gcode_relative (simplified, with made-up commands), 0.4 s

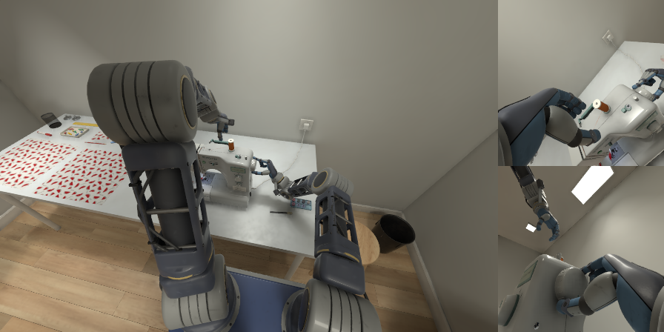R 765 116 233, 1 100 0, 50 -1 87, 39, tips 16 3 104, 13 73 108, 5 38 52, -9 36 47. L 717 242 432, 0 0 -100, -100 0 0, 42, tips 13 -12 105, 17 -66 106, 3 -67 105, -11 -67 102. Camera 141 16 881, 68 14 -72, 20 -98 0

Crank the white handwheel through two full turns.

T1 G91 G1 X0.1 Y-0.4 Z-0.2 A0.0 B1.0 C0.1 S40.7
T2 G91 G1 X-0.4 Y0.1 Z-0.3 A0.0 B0.0 C0.0 S42.2
